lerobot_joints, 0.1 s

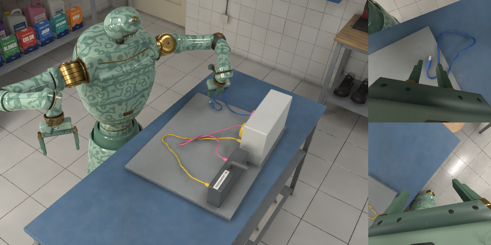R joints 143 89 -107 123 -131 125 -171, 417 -429 986, 19 -6 -98, -34 -94 -1, 110. L joints 49 80 -39 124 154 -150 -93, 326 409 852, -40 11 -91, 29 96 -1, 34. Torso joints 206. Base. Camera 1523 -708 2057, -60 47 -65, 59 81 4
{"right_j1.pos": 142.8, "right_j2.pos": 89.3, "right_j3.pos": -106.6, "right_j4.pos": 123.2, "right_j5.pos": -130.8, "right_j6.pos": 125.3, "right_j7.pos": -170.8, "right_grip.pos": 100, "left_j1.pos": 49.4, "left_j2.pos": 80.4, "left_j3.pos": -38.7, "left_j4.pos": 123.6, "left_j5.pos": 154.2, "left_j6.pos": -150.2, "left_j7.pos": -93.1, "left_grip.pos": 31, "t1.pos": 206.0, "forward.pos": 0.0, "left.pos": 0.0, "turn_left.pos": 0.0}

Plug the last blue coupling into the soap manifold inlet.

{"right_j1.pos": 142.9, "right_j2.pos": 89.3, "right_j3.pos": -106.6, "right_j4.pos": 123.2, "right_j5.pos": -130.8, "right_j6.pos": 125.5, "right_j7.pos": -170.9, "right_grip.pos": 100, "left_j1.pos": 59.4, "left_j2.pos": 76.3, "left_j3.pos": -54.1, "left_j4.pos": 118.2, "left_j5.pos": 157.6, "left_j6.pos": -155.9, "left_j7.pos": -88.1, "left_grip.pos": 31, "t1.pos": 205.4, "forward.pos": -0.1, "left.pos": -0.1, "turn_left.pos": 0.0}
